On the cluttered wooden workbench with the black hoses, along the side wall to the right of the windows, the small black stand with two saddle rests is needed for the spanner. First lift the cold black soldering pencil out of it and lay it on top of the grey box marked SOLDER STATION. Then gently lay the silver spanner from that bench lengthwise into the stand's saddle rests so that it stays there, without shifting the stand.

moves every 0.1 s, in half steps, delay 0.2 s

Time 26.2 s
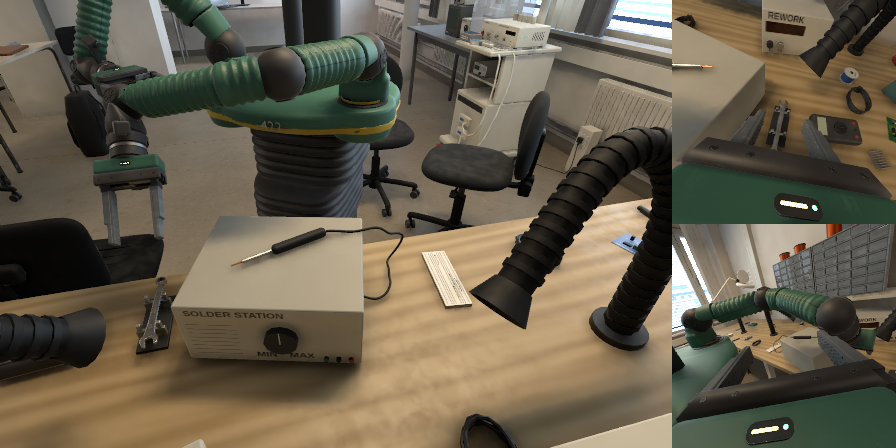C537 R398558451584507446446498416110e373487515 L406602373517569429403500477064e472542421

hold
hold
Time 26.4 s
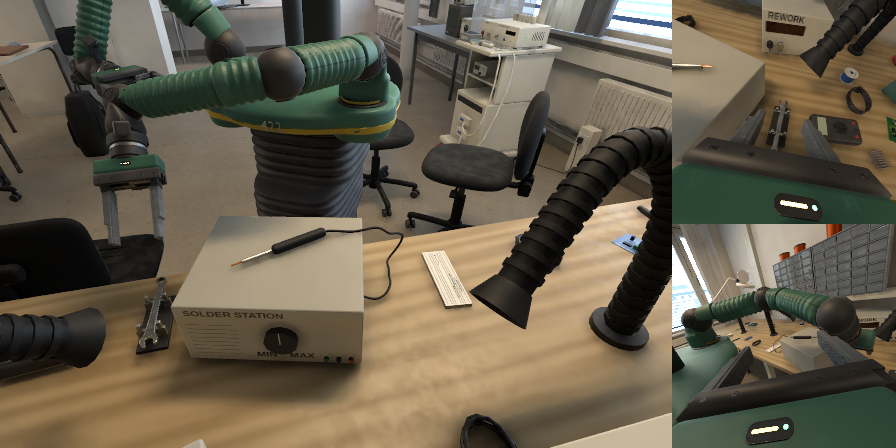C537 R398558451584507446446498416110e373487515 L406602373517569429403500477064e472542421

done
